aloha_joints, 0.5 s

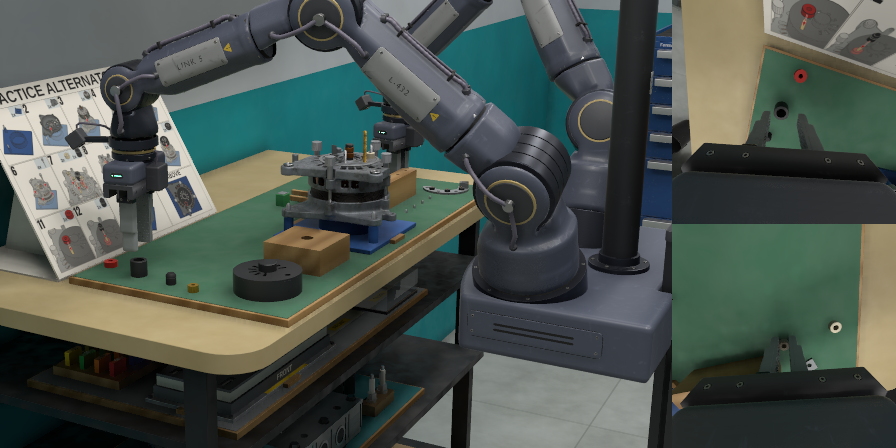R joints -10 32 -24 101 -9 45 3, 465 -288 25, 0 0 -100, -14 -99 0, 13. L joints 3 46 -16 62 -9 68 1, 590 348 67, 0 0 -100, 20 -98 0, 38. Torso joints 499. Base. Camera -387 1596 547, 44 -85 -28, -89 -46 1
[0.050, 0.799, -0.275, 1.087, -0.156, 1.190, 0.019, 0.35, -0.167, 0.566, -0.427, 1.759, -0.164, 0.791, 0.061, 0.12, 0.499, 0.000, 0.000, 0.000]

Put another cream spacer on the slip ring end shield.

[0.051, 0.799, -0.275, 1.088, -0.156, 1.190, 0.018, 0.35, -0.199, 0.514, -0.433, 1.740, -0.176, 0.866, 0.073, 0.00, 0.499, 0.000, 0.000, 0.000]
